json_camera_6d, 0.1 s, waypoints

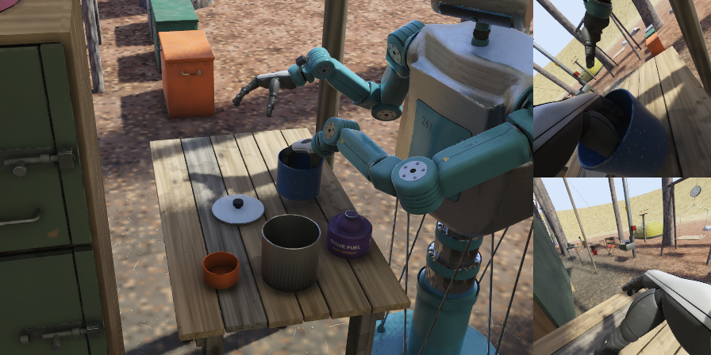R -38 -196 1804, -51 84 -20, -77 -35 53, 96, tips 15 -12 123, 21 106 124, 4 106 125. L 94 -9 1726, -11 80 60, 69 50 -53, 75, tips 13 -6 127, 21 -99 126, 5 -94 127. Base. Camera 992, 2 -85 -53
{"right": {"position": [-0.038, -0.196, 1.804], "rotation": [-0.373, -0.424, -0.826, -0.773, -0.350, 0.529], "gripper": 0.096, "thumb": [0.015, -0.012, 0.123], "index": [0.021, 0.106, 0.124], "middle": [0.004, 0.106, 0.125]}, "left": {"position": [0.094, -0.009, 1.726], "rotation": [0.716, -0.350, 0.605, 0.689, 0.495, -0.529], "gripper": 0.075, "thumb": [0.013, -0.006, 0.127], "index": [0.021, -0.099, 0.126], "middle": [0.005, -0.094, 0.127]}, "base": [0.000, 0.000, 0.000]}

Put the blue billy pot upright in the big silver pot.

{"right": {"position": [-0.038, -0.196, 1.804], "rotation": [-0.367, -0.421, -0.830, -0.780, -0.348, 0.521], "gripper": 0.096, "thumb": [0.015, -0.012, 0.123], "index": [0.021, 0.106, 0.124], "middle": [0.004, 0.106, 0.125]}, "left": {"position": [0.094, -0.010, 1.725], "rotation": [0.722, -0.356, 0.594, 0.683, 0.503, -0.529], "gripper": 0.096, "thumb": [0.022, 0.028, 0.115], "index": [0.021, -0.099, 0.125], "middle": [0.002, -0.124, 0.116]}, "base": [0.000, 0.000, 0.000]}
